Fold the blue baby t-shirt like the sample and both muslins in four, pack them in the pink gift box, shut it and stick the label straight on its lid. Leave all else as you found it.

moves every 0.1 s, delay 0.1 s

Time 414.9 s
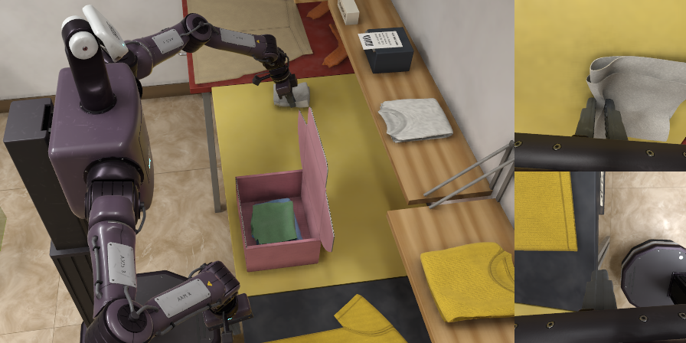C549 R486838408517599503405517475000e441727354 L529851635534594500502499600012e449748598

L498503502
L498503502
L498502503
L498503503
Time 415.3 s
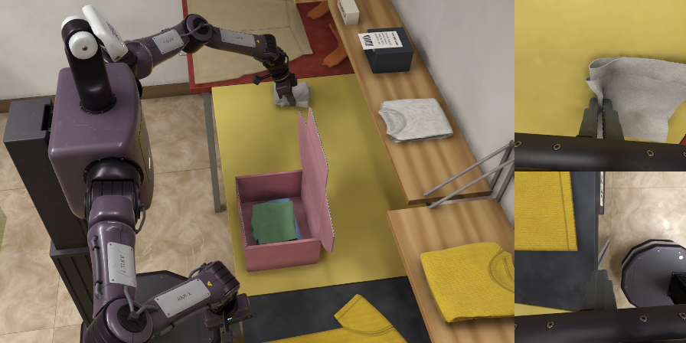C549 R486838408517599502405517475000e441727354 L529851636535594500502500600006e449748598

L498503502500500501490
hold
L498502500500500500500
hold
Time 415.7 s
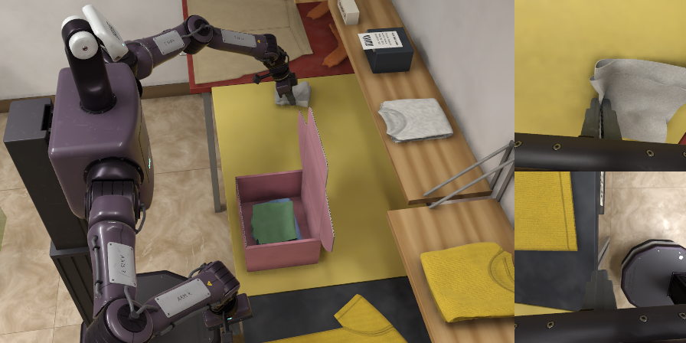C549 R486838408517599502405517475000e441727354 L529851637534594500502500600003e450748597

L498503500
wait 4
L498502500
L498500501
L498497502
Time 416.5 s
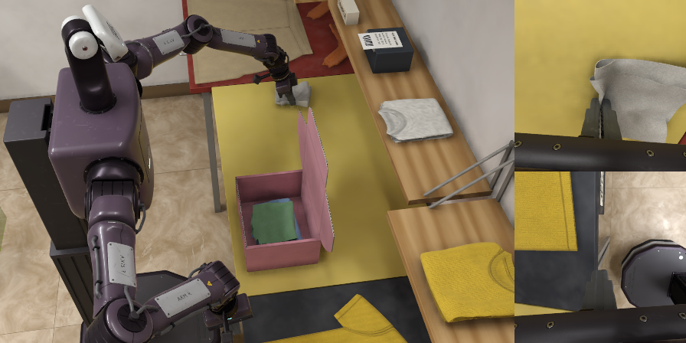C549 R486838408517599502405517475000e441727354 L529851637534594500502500600003e449748598

L498493502
L498489502
L499486503
L499484504
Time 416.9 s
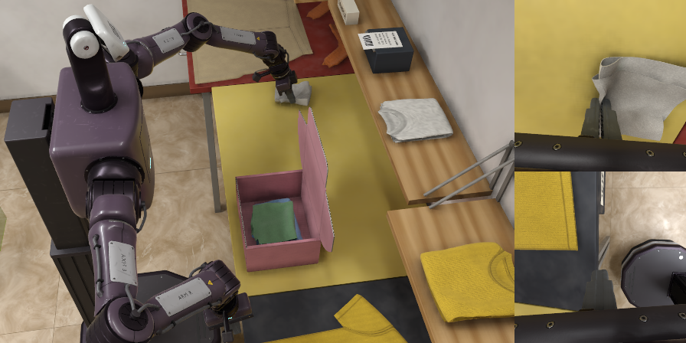C549 R486838408517599502405517475000e441727354 L529848638534594500501500600003e448747599

L499481505
L499480505499500500500
L499480505
L499487503
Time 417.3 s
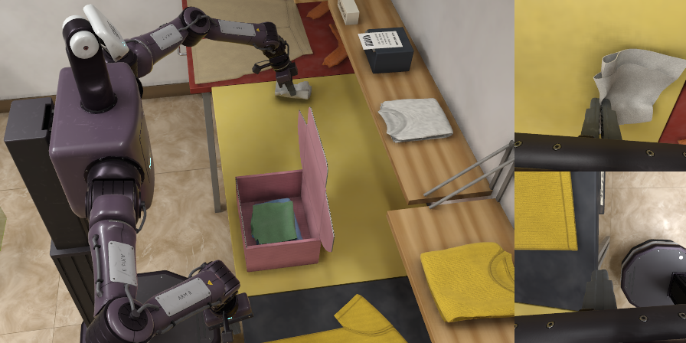C549 R486838408517599502405517475000e441727354 L529841640534594499502500600003e448743600

hold
hold
hold
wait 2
L498498497
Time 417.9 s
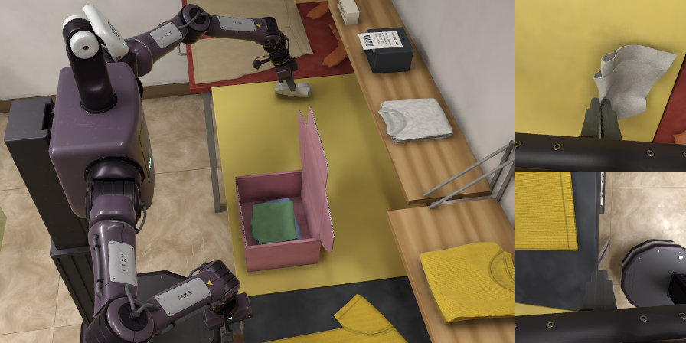C549 R486838408517599502405517475000e441727354 L529838641534594499502500600003e447741600

hold
hold
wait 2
R499499499 L499498499
R499495500e500499500 L499494499e504496497
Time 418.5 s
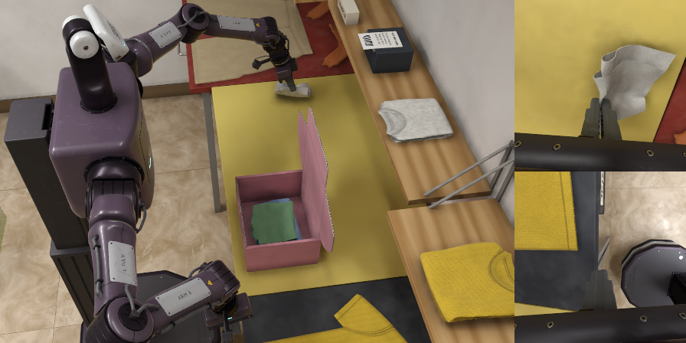C549 R486838408517599502405517475000e441727354 L529838641534594499502500600003e447741601

R499488500e500493500 L499488500e504489497
R498483499e499487499 L499482499e504484497
R498478499e499482500 L498477498e503481498
R498473498e499477500 L498473499e502477499
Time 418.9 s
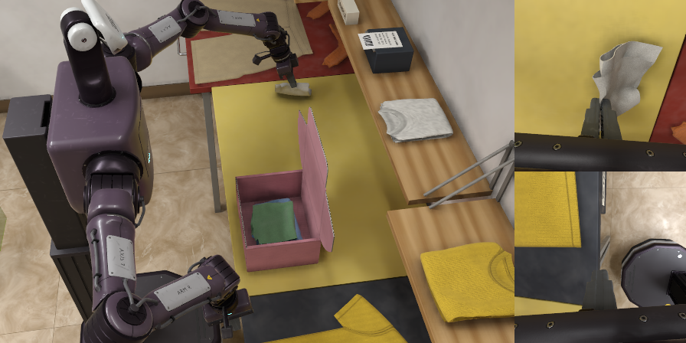C549 R486832409517599502405517475000e441722354 L529832641534594499502501600003e447736601

R499473499e500477500 L498473500e502477499
R499476499e500480500 L498475500e503479498
R498478499e500482500 L499476499e503480498
R499478499e500483500 L499477498e504480498
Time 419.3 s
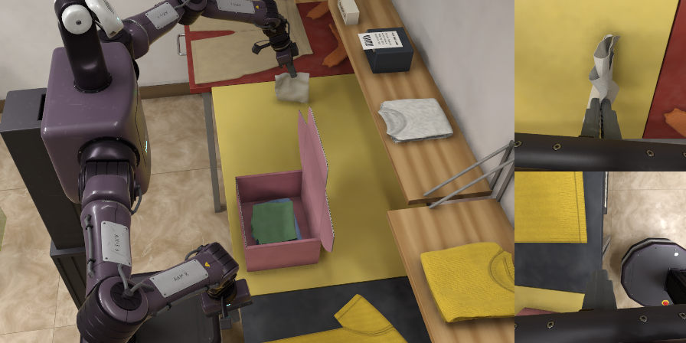C549 R486821408517599502405517475000e441710354 L529821641534594499502501600003e446725601

R499479499e500483499 L499478499e504480497
R499478499e500482499 L499477499e504480497
R499477499e499481500 L499476499e503479498
R499479499e499484499 L498479499e503481498
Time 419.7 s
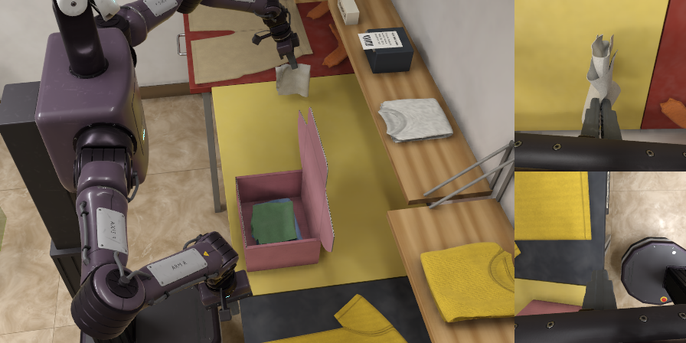C549 R486811408517599502405517475000e442701354 L529811641534594499502501600003e447716601

R498480499e499485499 L498479499e504482497
R498478499e500482500 L498477499e503480498
R499477499e500481500 L499476499e503480498
R499480499e500484499 L499479499e504482497
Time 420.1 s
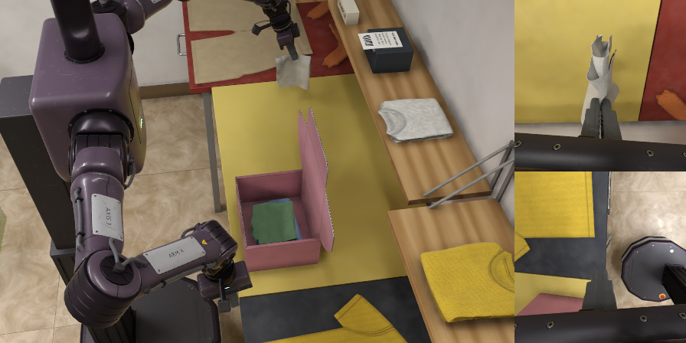C549 R486802408517599502405517475000e441691354 L529802641534594499502500600003e446706601

R499484499e499489499 L499483499e506484496
R499489499e498495498 L498488499e506488496
R498494499 L498493499e504495498
hold
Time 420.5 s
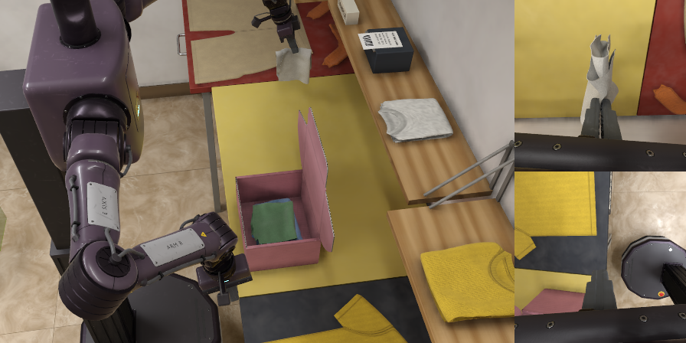C549 R486796408517599502405517475000e441685354 L529795641534594499502501600003e447699600

hold
hold
R499499499 L498499499
hold
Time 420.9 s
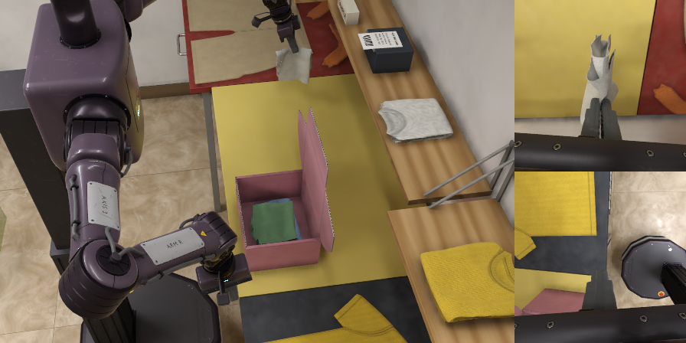C549 R486796408517599502405517475000e441684354 L529795641534594499502500600003e447698601

hold
hold
hold
hold
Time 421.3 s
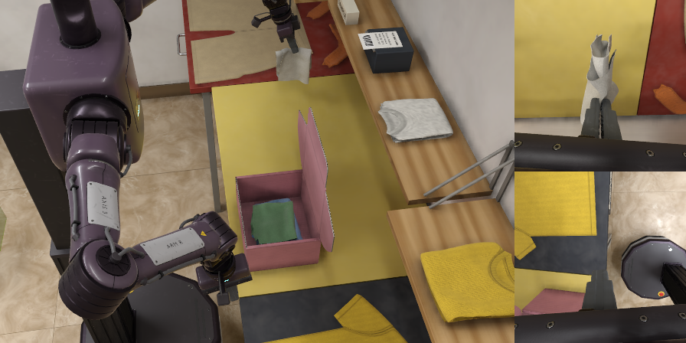C549 R486796408517599502405517475000e441684354 L529796641534594499502500600003e447698601

hold
hold
hold
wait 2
L489496488500499501500
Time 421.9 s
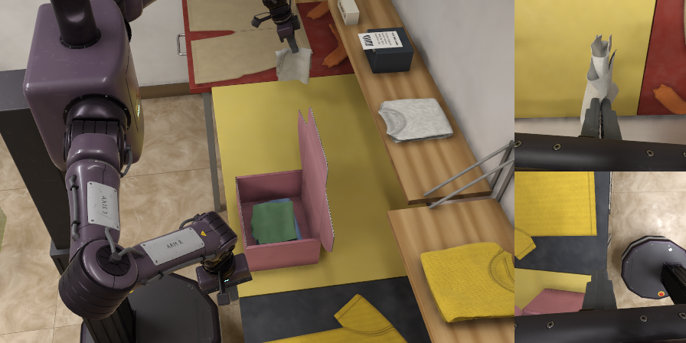C549 R486796408517599502405517475000e441684354 L529796641534594499502500600003e447698601

L480494476500498501500
L478492470
L479492468500499500500
L480493467500499501500
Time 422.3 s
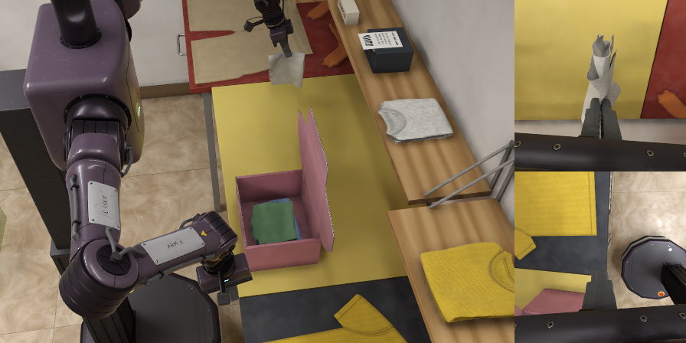C549 R486796409517599502405517475000e441684354 L522793631534594500500500600003e436694607

L482494466500498501500
L484495464
L485495464500499501500
L485495463499498501500e490496503
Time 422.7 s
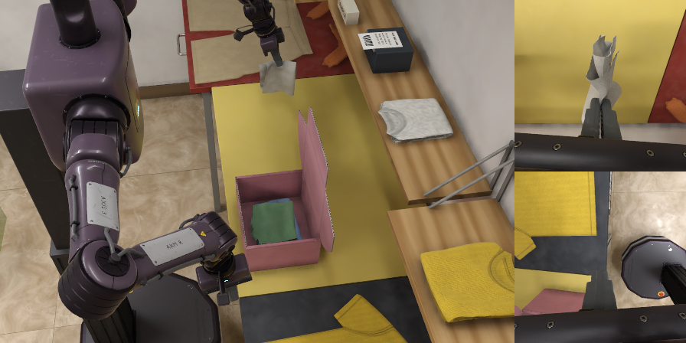C549 R486796408517599502405517475000e441684354 L514791616532595501497499600003e425692610

L486495462499498501500e494497502
L487495461500499501500e497499502
L489495461500499501500e501499500
L491495460500498500500e505498499
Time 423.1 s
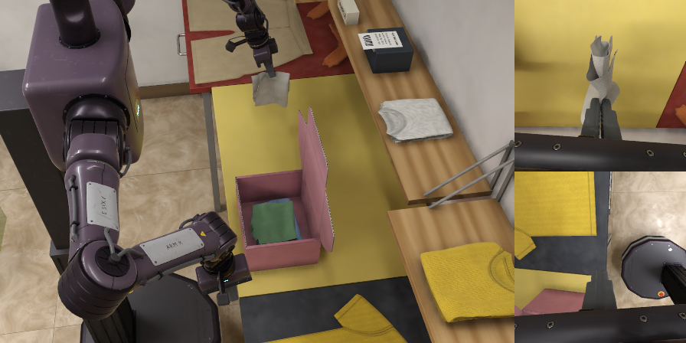C549 R486796408517599502405517475000e441684354 L509789599531595502495500600003e421691611

L492496459500498501500
L492496457499499501500
L492496455498499501500
L493496452498498501500
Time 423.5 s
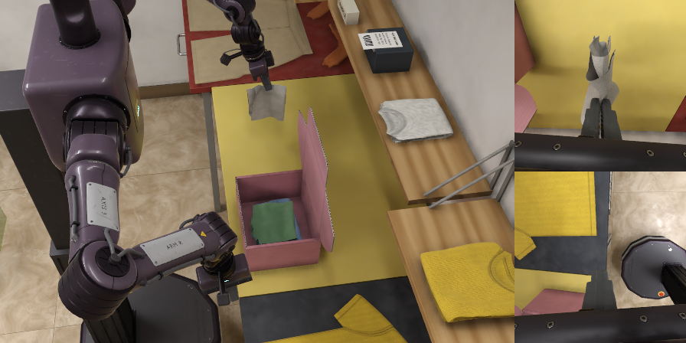C549 R486796408517599502405517475000e441684354 L506788581530595502492500600003e423690611

L493497450499498501500
L496497448499498501500e534497488
L498497448498498501500e537496485
L500497449498499501500e538497482
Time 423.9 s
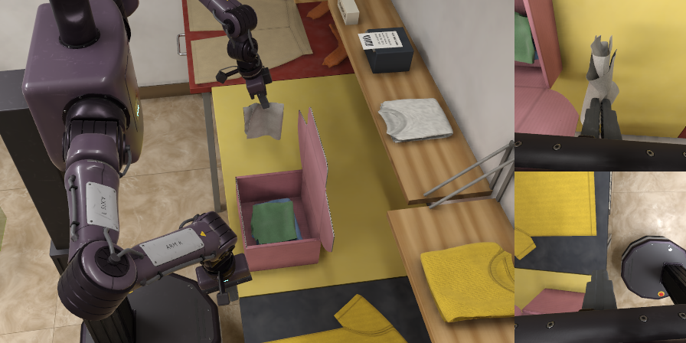C549 R486796408517599502405517475000e441684354 L504786559529596501489502599003e434690608

L501498451498499501500
L504499453497499501500
L505500455495499500500
L506499456494500499500
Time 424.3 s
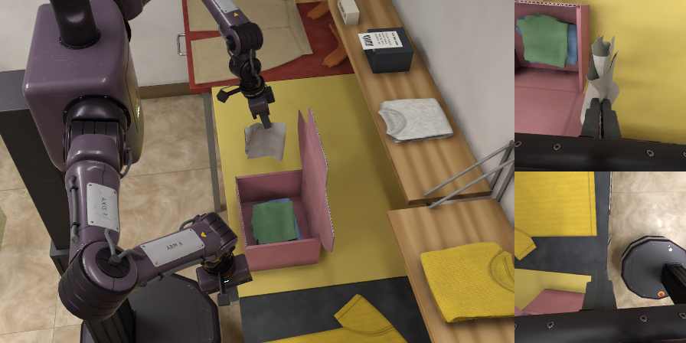C549 R486796408517599502405517475000e441684354 L506786537527596498487506599003e450690599

L506499456494500499500e525503479
L506500457494499500500
L505500459494499500500
L505500461494500499500
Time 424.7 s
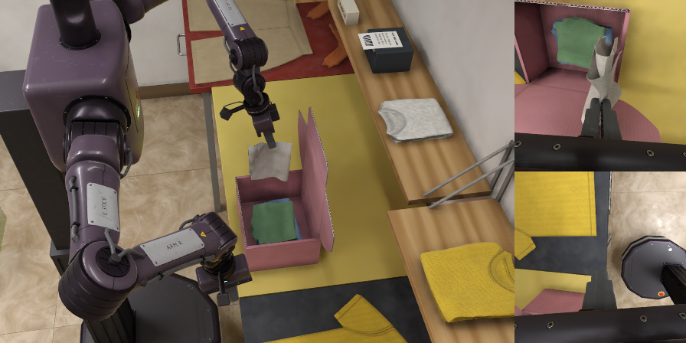C549 R486796408517599502405517475000e441684354 L509786518528596490486514598003e461692590

L504500464494500499500
L504502467493500499500e512505482
L504503468492500499500e509508486
L504506470492499499500e507512488
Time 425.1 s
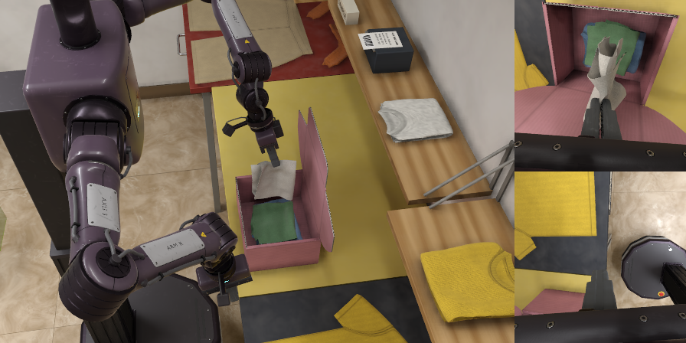C549 R486796408517599503405517475000e441684354 L511787502529594481486523596003e467695582

L504509471491499499500e505515489
L504510471491500498500e504515490
L503512473491500498500e503516490
L502513476492500498500
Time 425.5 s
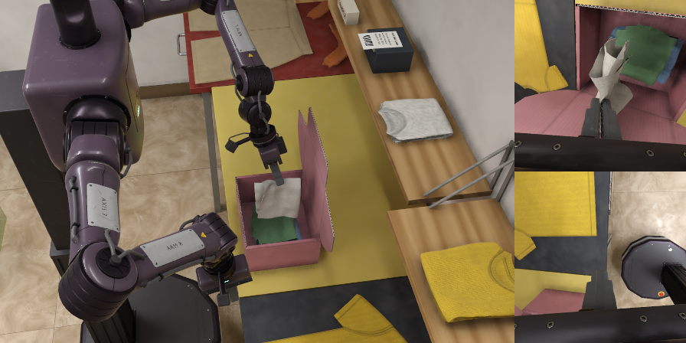C549 R486796408517599502405517475000e441684354 L514791488530590470486536592003e470701577

L502513479492499498500
L502513482491499499500
L502513485491500499500
L501512489492500498500
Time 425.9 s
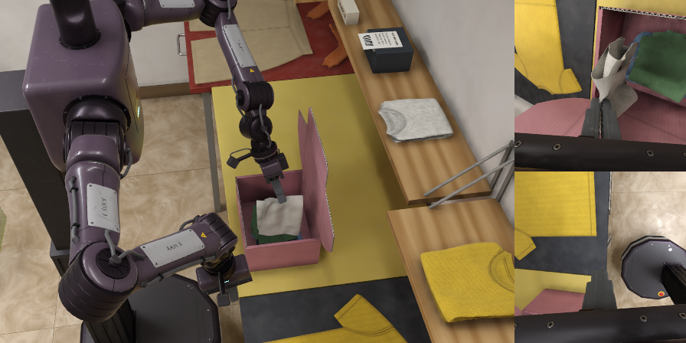C549 R486796408517599503405517475000e441684354 L515798479532585459486547587003e470709574

L500512491493500498500
L500512492494500499500
L500512493494500499500e499509496
L500512494494500499500
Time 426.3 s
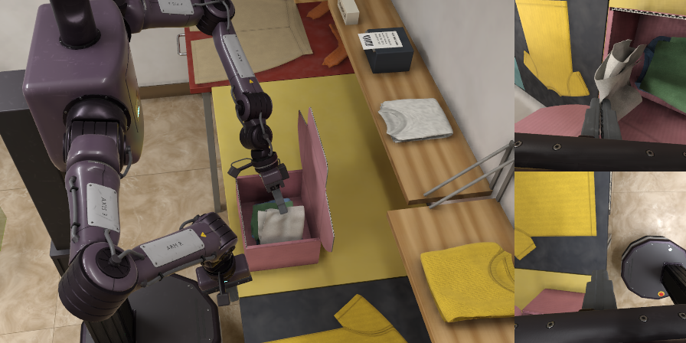C549 R486796408517599503405517475000e441684354 L516803475534580451487556582003e468715574

L500513495494500499500
L499513496494500499500
L499512498495500499500
L499507501497500499500
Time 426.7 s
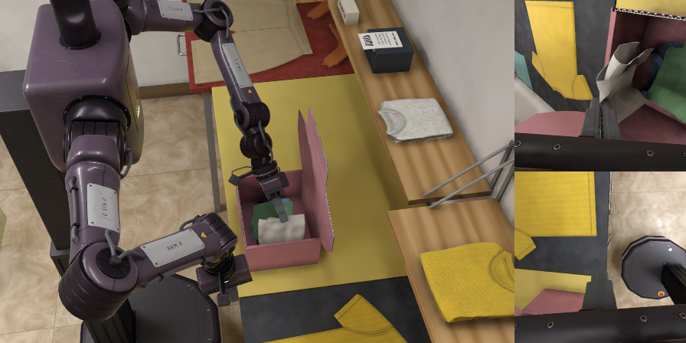C549 R486796408517599503405517475000e441684354 L516809472535575444487563577003e466720573

hold
hold
hold
hold
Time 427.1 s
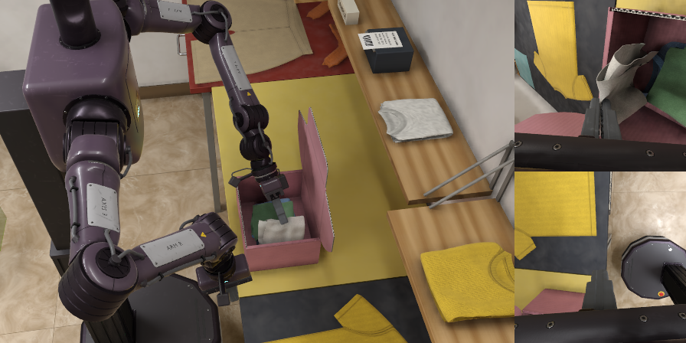C549 R486796408517599503405517475000e441684354 L516811472535574443488564576003e465721573

hold
L499499502
hold
hold
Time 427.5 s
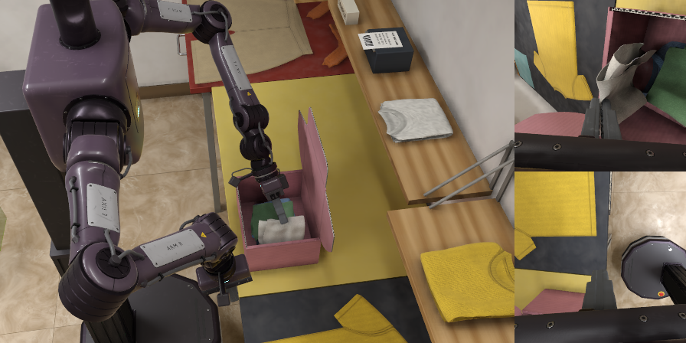C549 R486796408517599503405517475000e441684354 L516811473535574443488564576003e465721573

hold
hold
L499503504499500500500
L498506506
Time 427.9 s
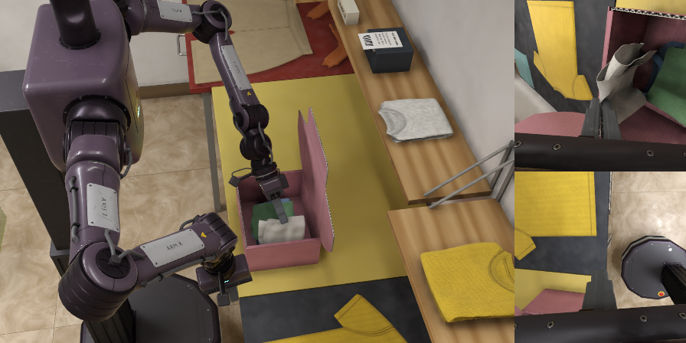C549 R486796408517599503405517475000e441684354 L516811473535574443488564576003e465721573

L498507508498500499500
L498507509
L497506510498500499500
L497505509498500499500
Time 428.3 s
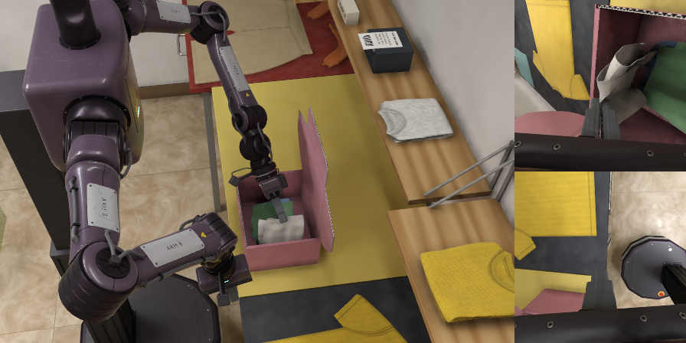C549 R486796408517599503405517475000e441684354 L516814476535573441488566574003e463723575

L497505510
L497505511499500501500e499498503
L497504511
L498503512
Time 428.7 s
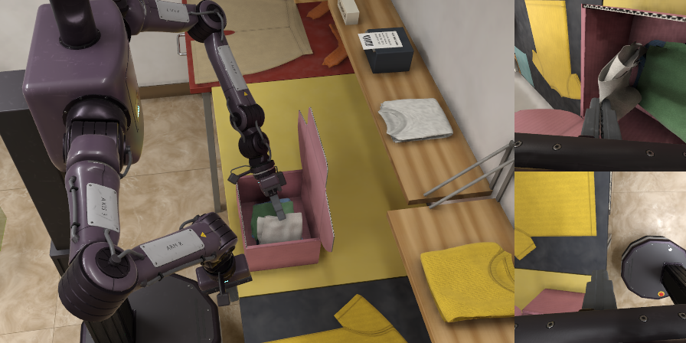C549 R486796408517599503405517475000e441684354 L515817480535572440488567573003e462723577

L497504513
L497503513
L496502514500501500500
L496502514
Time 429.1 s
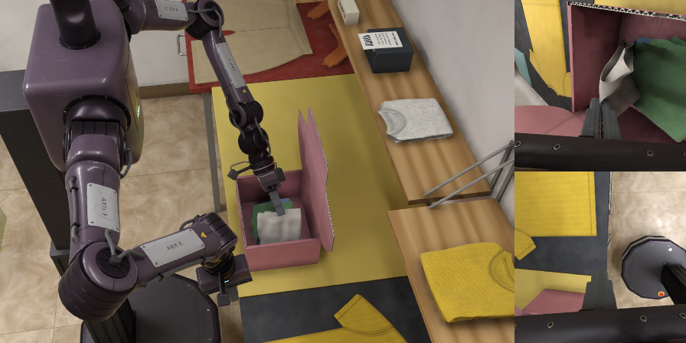C549 R486796408517599503405517475000e441684354 L515818485535572440488567573003e460723580

L498501509
hold
hold
hold
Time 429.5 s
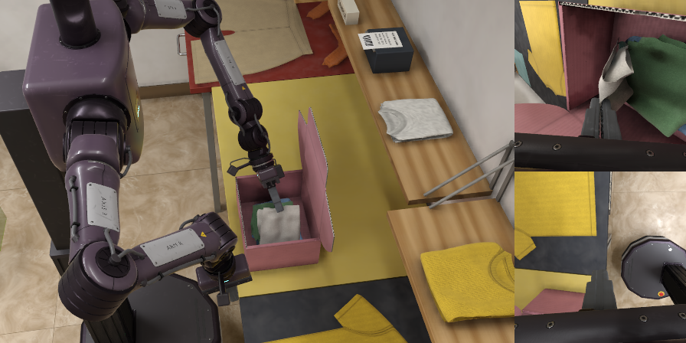C549 R486796408517599502405517475000e441684354 L514819489535572440488567573003e458723582

hold
hold
L497501507502500501500
L496503512504500501500
L496504514504500501500
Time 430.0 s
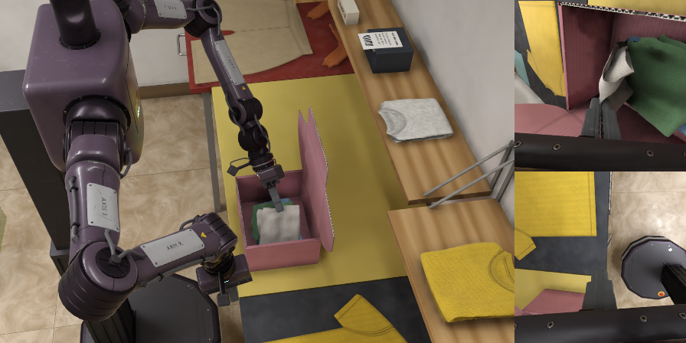C549 R486796408517599502405517475000e441684354 L514819489534573441488566574003e458722582

L496504514504500501500e502495501
L497504513505500501500
L498505513505500501500
L497506513505500501500
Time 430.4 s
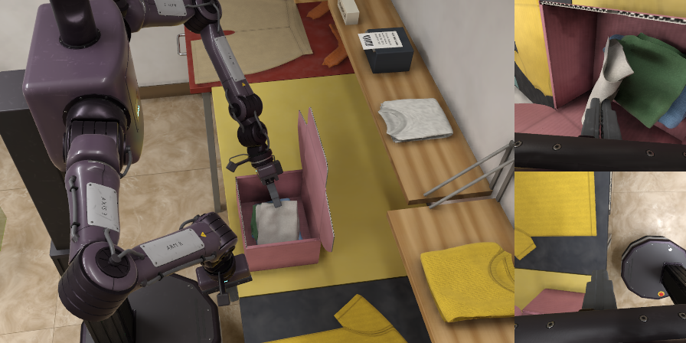C549 R486796408517599502405517475000e441684354 L513821495533577446487561579003e458720583

L497506513506500501500
L496506512507500502500
L497506511507500502500
L497507510507501501500
